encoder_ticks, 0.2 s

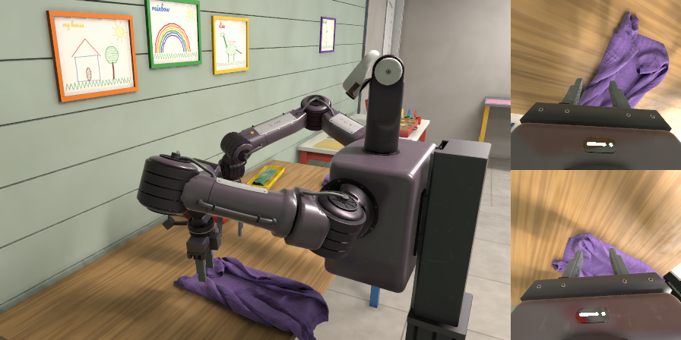R joints 112 21 -117 92 -69 20 33, 515 -83 902, 1 2 -100, -80 -59 -3, 50. L joints 110 36 -114 108 -68 14 0, 457 117 887, 0 -10 -100, 31 -95 9, 51. Torso joints 662. Base. Camera -161 885 1486, 49 -81 -31, -86 -52 0
3325,2285,722,3089,1258,2272,2428,50,3305,2452,750,3280,1272,2202,2051,51,662,0,0,2048

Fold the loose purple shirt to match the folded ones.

3315,2284,728,3081,1259,2263,2462,50,3294,2441,760,3252,1262,2207,2112,51,662,0,0,2048
